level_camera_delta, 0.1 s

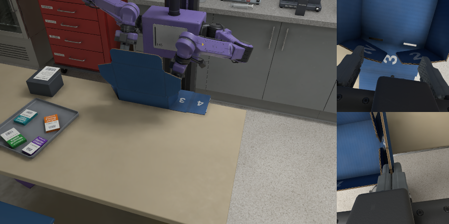R -212 728 1261, -18 90 -40, -96 -7 28, 6. L 36 773 1116, -19 98 6, 30 0 95, 93. Base. Camera 1716, 0 64 76, 100 0 0

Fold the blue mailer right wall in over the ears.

R521501493506500522495 L500507500500499500494 B500500500
